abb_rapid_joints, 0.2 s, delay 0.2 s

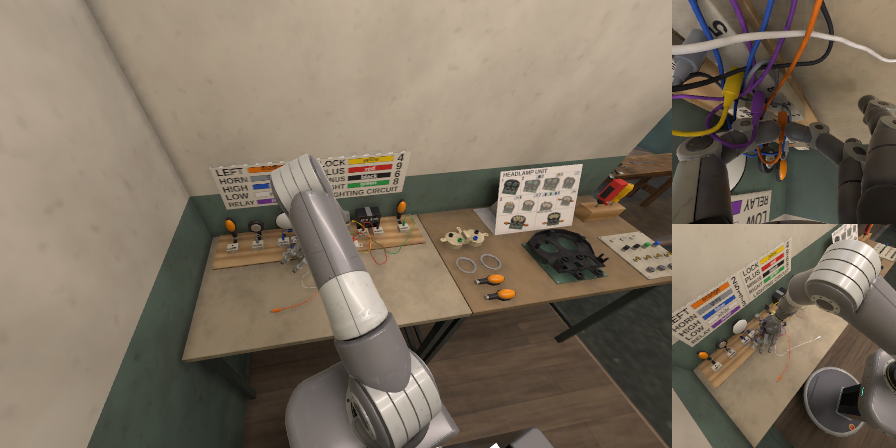R joints -7 54 -27 104 -66 -58 -33, 695 -16 66, 45 43 -78, -73 69 -4, 4, tips 0 -16 160, 30 94 176, 0 11 161, -30 94 177. Torso joints 868. Base. Camera 14 123 889, 64 -29 -71, -41 -91 0
MoveAbsJ [-6.7,54.5,-26.9,104.0,-66.4,-57.9,-33.4], vmax, fine, tool0;
g_MoveTo 3.7;
Set_thumb [0.0,-16.4,159.6];
Set_index [30.3,93.9,176.4];
Set_middle [0.0,10.7,161.2];
Set_ring [-30.3,93.9,176.6];
Set_torso [867.8];
Set_base [0.0,0.0,0.0];

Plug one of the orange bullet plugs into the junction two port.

MoveAbsJ [-6.3,54.8,-26.9,103.1,-67.0,-58.1,-32.7], vmax, fine, tool0;
g_MoveTo 0.0;
Set_thumb [0.0,-6.2,153.7];
Set_index [30.3,94.0,176.4];
Set_middle [0.0,-3.4,153.1];
Set_ring [-30.3,94.5,176.6];
